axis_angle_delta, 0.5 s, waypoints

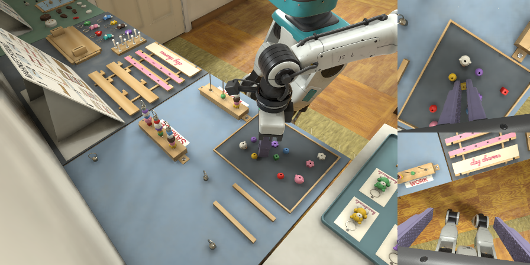R 367 68 262, 0 0 -100, 0 -100 0, 128. L 414 508 16, -1 0 -100, -44 -90 0, 12. Base. Camera 649 843 565, -13 -63 -77, -95 30 -8

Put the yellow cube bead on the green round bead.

right position: 0.0 0.0 0.0
left position: 2.0 -12.9 10.0; rotation: 0.01 0.00 1.00 32.7; gripper: 0.7
